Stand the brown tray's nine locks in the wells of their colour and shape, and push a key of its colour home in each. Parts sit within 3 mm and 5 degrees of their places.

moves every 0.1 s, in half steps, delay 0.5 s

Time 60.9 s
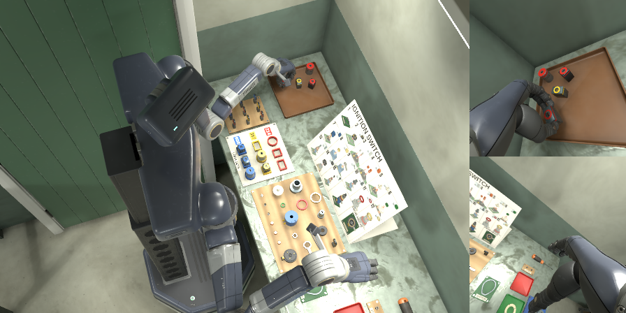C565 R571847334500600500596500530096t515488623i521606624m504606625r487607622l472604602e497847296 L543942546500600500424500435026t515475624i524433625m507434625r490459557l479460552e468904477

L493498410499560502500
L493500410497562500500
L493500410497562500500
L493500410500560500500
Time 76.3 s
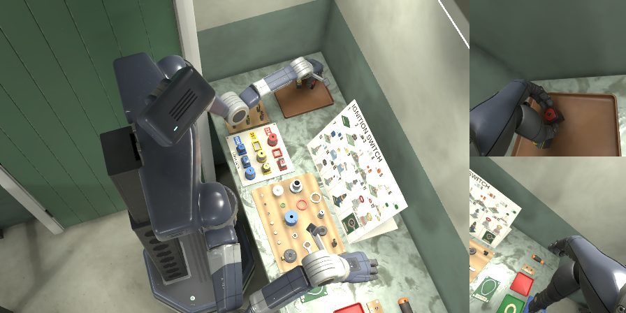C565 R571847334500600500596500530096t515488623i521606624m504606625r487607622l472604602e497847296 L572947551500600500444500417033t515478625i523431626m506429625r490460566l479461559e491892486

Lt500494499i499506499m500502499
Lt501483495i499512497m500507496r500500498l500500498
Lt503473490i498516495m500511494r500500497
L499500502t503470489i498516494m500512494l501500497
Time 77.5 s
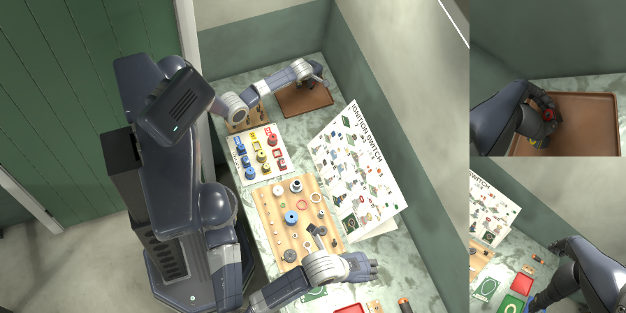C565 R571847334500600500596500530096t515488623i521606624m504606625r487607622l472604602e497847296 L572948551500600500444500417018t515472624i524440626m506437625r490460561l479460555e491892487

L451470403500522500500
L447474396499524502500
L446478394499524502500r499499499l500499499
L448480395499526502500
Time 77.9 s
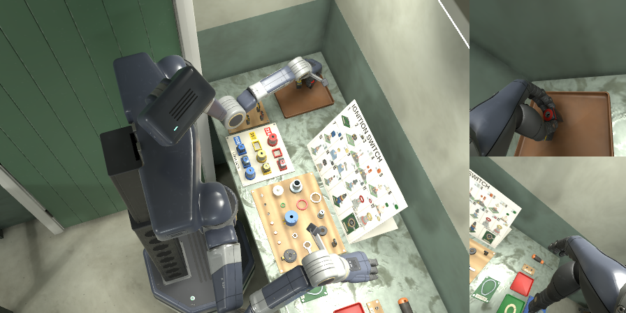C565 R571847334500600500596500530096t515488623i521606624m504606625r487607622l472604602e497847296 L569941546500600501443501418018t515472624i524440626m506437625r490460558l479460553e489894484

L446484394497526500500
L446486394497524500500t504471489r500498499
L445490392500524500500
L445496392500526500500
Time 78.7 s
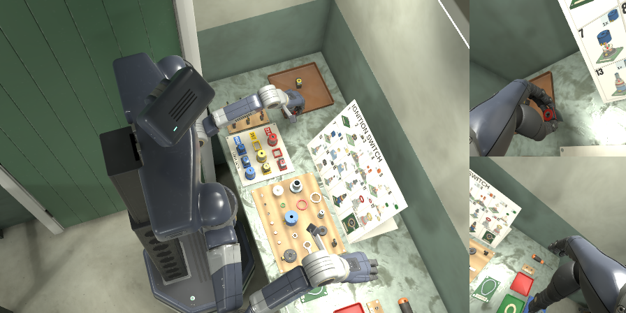C565 R571847334500600500596500530096t515488623i521606624m504606625r487607622l472604602e497847296 L548931501500600501418501443018t515472624i524440626m506437625r490457556l478458551e456906469

L485544474497516500500
L494536492500510500500
L499520502500504500500
hold
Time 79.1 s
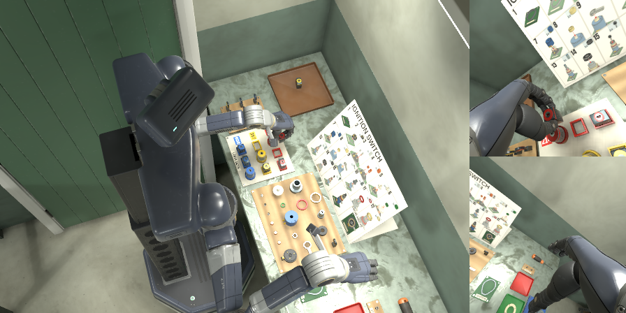C565 R571847334500600500596500530096t515488623i521606624m504606625r487607622l472604602e497847296 L537933479500600501409500459018t515472624i524440626m506437625r490457556l478458551e439906468

hold
hold
L496502502498494496500
L497506503497490495500
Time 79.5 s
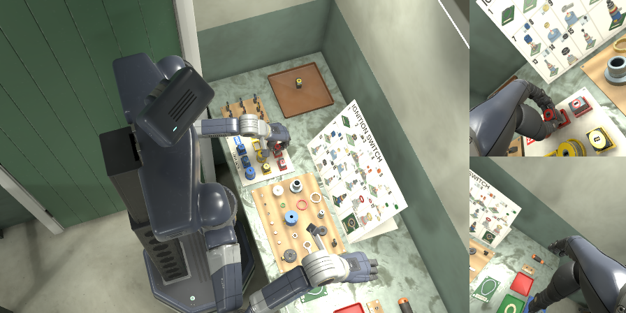C565 R571847334500600500596500530096t515488623i521606624m504606625r487607622l472604602e497847296 L534942474500600501405500469018t516472624i523439626m506438625r490457556l478458551e432904468

L499510502497492497500
L499510502
L499512502
L499516502
L497516500
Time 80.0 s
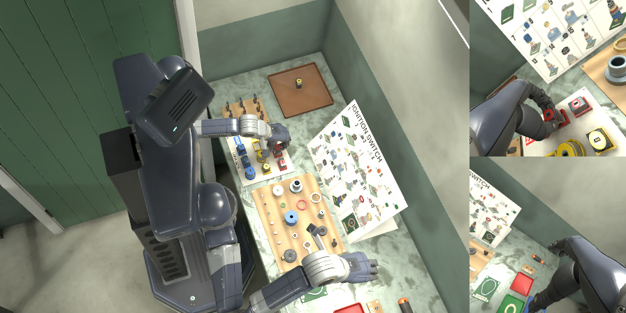C565 R571847334500600500596500530096t515488623i521606624m504606625r487607622l472604602e497847296 L534943474501600500406501466018t516472624i523439626m506438625r490457556l478458551e431904468

L497512500
hold
Lt503471489m499511495
hold
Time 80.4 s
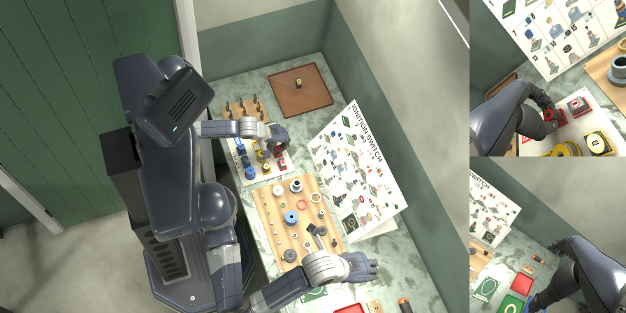C565 R571847334500600500596500530096t515488623i521606624m504606625r487607622l472604602e497847296 L534945474502600499407501464018t516472624i523439626m506438625r490457556l478458551e431904468

hold
Lt501485496i499510497m500506498
L497498503t501500500i501500500m501500500
Lt500502500i500499500m500499500
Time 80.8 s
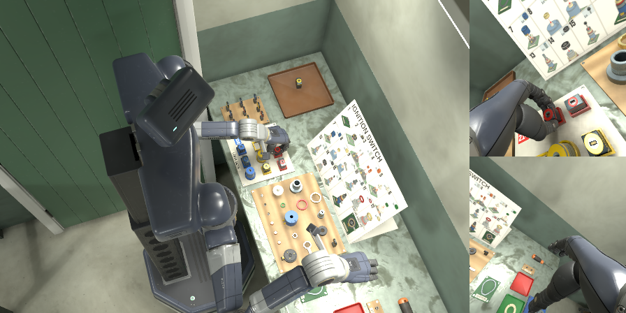C565 R571847334500600500596500530096t515488623i521606624m504606625r487607622l472604602e497847296 L534948474502600499407501464018t516472624i523439626m506438625r490457556l478458551e430904468

Lt500502500i499497500m500497500
L497496500t500503500i499497500m500496500
L497492500t500506499i499490499m500493499r500501502l500501501
L497480500t499509500i500488499m500490500r500504503l501503503
L499466504t499506500r500501505l501502505
L504452520500502500500r500501504
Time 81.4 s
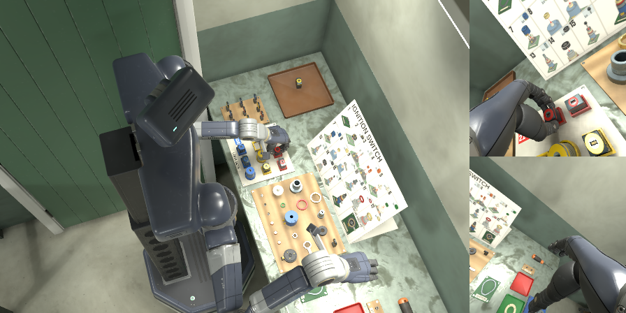C565 R571847334500600500596500530096t515488623i521606624m504606625r487607622l472604602e497847296 L534947474502600499407501464023t516474625i524437626m506436626r490457556l478458551e430904468

L510448543500504500500i501499500r500500506l500500502
L520456572500506500500l500500502
L527470597500508500500t500499500r500500504
L531486611500510500500l500500502
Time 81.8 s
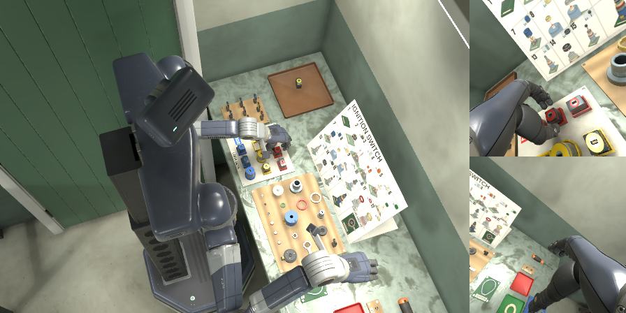C565 R571847334500600500596500530096t515488623i521606624m504606625r487607622l472604602e497847296 L534944474502600499407501464039t516481624i523427626m506427625r490459558l479461553e430904468

L532496617500510500500
L532502617503510500500l500500502
L532506614503510500500l501500502
L530510613502510501500
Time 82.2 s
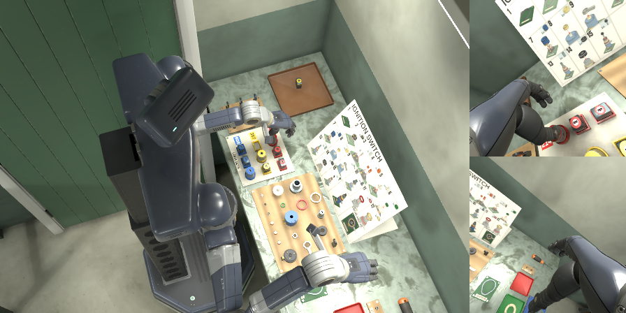C565 R571847334500600500596500530096t515488623i521606624m504606625r487607622l472604602e497847296 L538934485502600499406501467044t515483625i524424625m506425625r490460564l478461557e436905467

L530514613502510501500
L530516613503510500500
L530518613503510500500
L528520603501508498500
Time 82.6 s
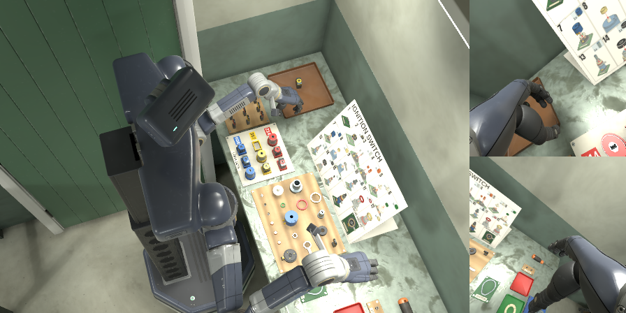C565 R571847334500600500596500530096t515488623i521606624m504606625r487607622l472604602e497847296 L546934511501600499403501475043t515482625i524424625m506425625r490459566l478461559e454906468

L522520588501508498500
L515518563503506500500
L509514539503504500500
L503508515
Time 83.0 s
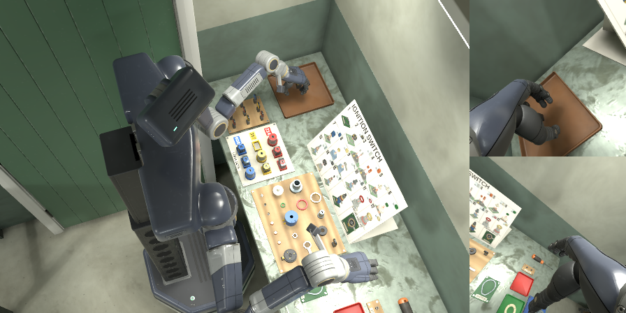C565 R571847334500600500596500530096t515488623i521606624m504606625r487607622l472604602e497847296 L553937535500600499402500482043t515482625i524424625m506425625r490459566l479461560e473902478

L500500503
hold
hold
L497500500
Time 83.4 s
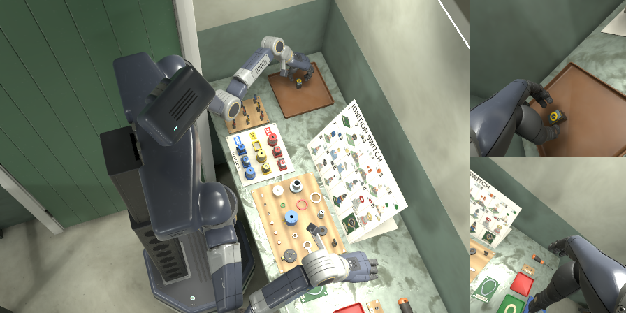C565 R571847334500600500596500530096t515488623i521606624m504606625r487607622l472604602e497847296 L558942552500600499401500488043t515482625i524424625m506425625r490459566l479461560e484895491

hold
L497504500t500495500i500505500m500505500
L497512497
L498522496t500495500i500505500m500505500
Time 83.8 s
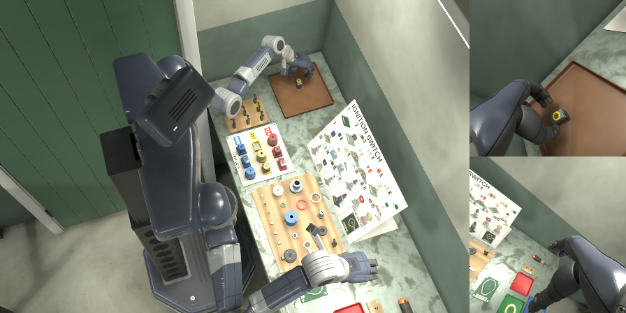C565 R571847334500600500596500530096t515488623i521606624m504606625r487607622l472604602e497847296 L558942554501600500401501488043t515482625i524424625m506425625r490459566l479461560e485893493

L498526496t500496500i500505500m500505500
L497524497t500496500i500505500m500505500
L497518500t500496500i500505500m500505500
L499508502t500495500i500505500m500505500
Lt500495500i500505500m500505500
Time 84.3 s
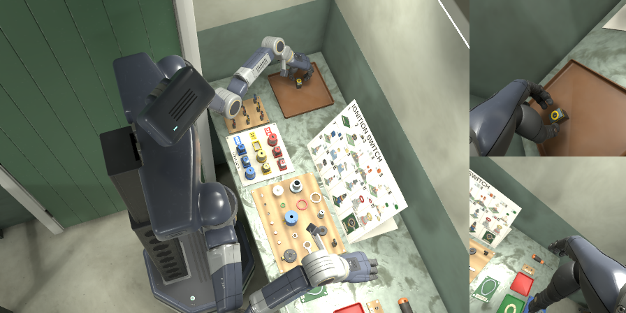C565 R571847334500600500596500530096t515488623i521606624m504606625r487607622l472604602e497847296 L558944553500600500401500488034t515478625i524429625m506429625r490459566l479461560e485894493

Lt499495500i500506500m500506500
L497500500t499495500i500506500m500503500
Lt500493498i499503499m500503498l500500499
Lt502482494i498507497m499507496r500500497l500500498
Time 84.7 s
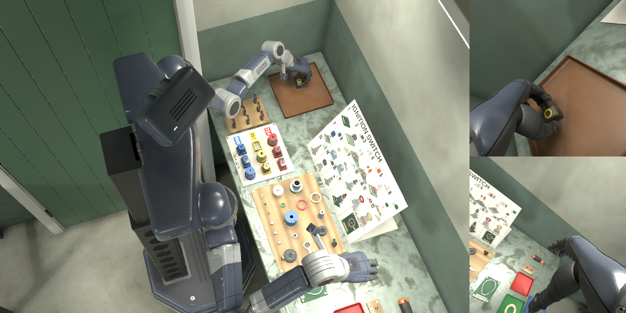C565 R571847334500600500596500530096t515488623i521606624m504606625r487607622l472604602e497847296 L558949553500600500401500488024t515473625i524435625m506435626r490459566l479461560e485894493

Lt503473489i497512495m499512494l500500497
Lt503472489i498514495m499513494r500500497l501500497
Li498515495m500515494r500500497
Li498515494r500500497l501499498
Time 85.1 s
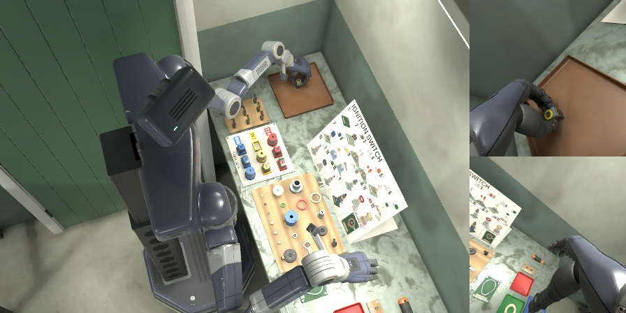C565 R571847334500600500596500530096t515488623i521606624m504606625r487607622l472604602e497847296 L558949553501600500401501488017t515471625i524439626m506438626r490459566l479461560e485894493

L498490499t503473489r500500497l500500498
L498476499m498514493r500500497l500500498e510498495
L495466493l500500498
L487462481502498501500r500499497l500499498
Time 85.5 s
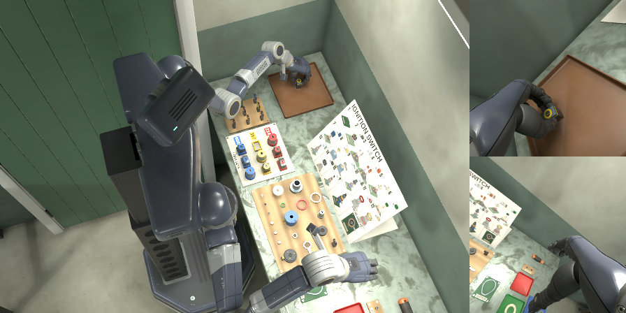C565 R571847334500600500596500530096t515488623i521606624m504606625r487607622l472604602e497847296 L558949553500600500401500488014t515468624i524439626m506439625r490460563l479461556e485894493

L473466461
L458468435499496502500
L447470418497494500500r499499499l500499499
L442472408498494499500
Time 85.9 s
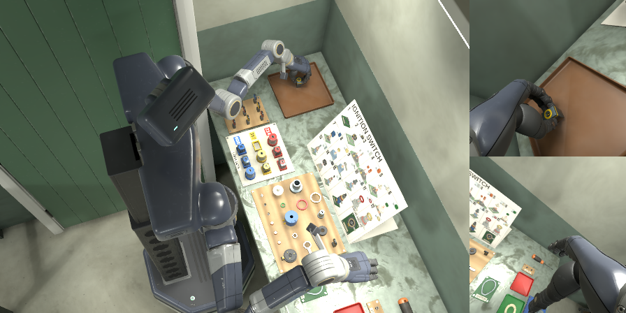C565 R571847334500600500596500530096t515488623i521606624m504606625r487607622l472604602e497847296 L558946553501600500401501488014t515468624i524439625m506439625r490460559l479461554e485894492

L438476403500494500500
L438478400499494502500r500498499l500499499
L438482400497494500500
L437486401497492500500
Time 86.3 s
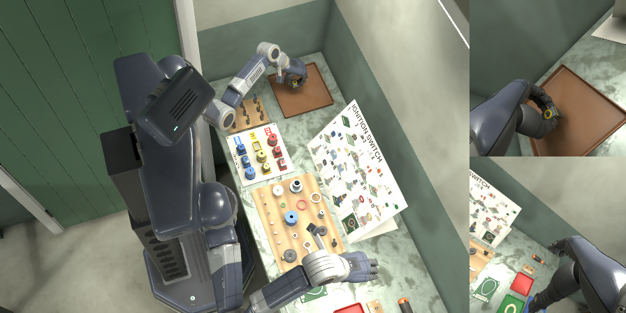C565 R571847334500600500596500530096t515488623i521606624m504606625r487607622l472604602e497847296 L552939542500600500401500485014t515468624i524439625m506439625r490459557l479460552e480899484

L437488401499492502500
L435492400500494500500
L437500401498494499500
L440510404497494500500
